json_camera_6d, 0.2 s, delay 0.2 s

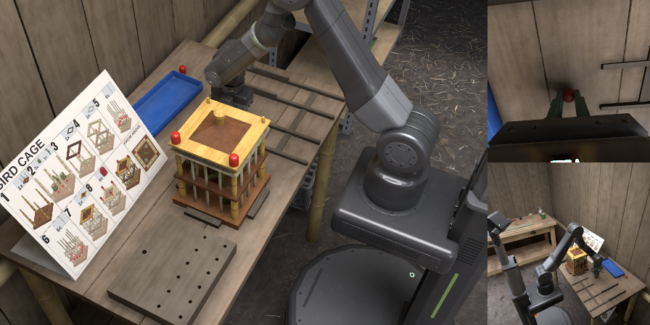R -33 -124 1575, -1 66 75, 89 35 -30, 21. Base. Camera 1081, 0 -67 -75
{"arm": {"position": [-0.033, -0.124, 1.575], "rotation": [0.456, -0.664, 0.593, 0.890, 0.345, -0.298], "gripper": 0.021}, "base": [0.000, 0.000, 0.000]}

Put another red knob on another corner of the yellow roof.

{"arm": {"position": [-0.028, -0.160, 1.516], "rotation": [0.456, -0.664, 0.593, 0.890, 0.345, -0.299], "gripper": 0.000}, "base": [0.000, 0.000, 0.000]}
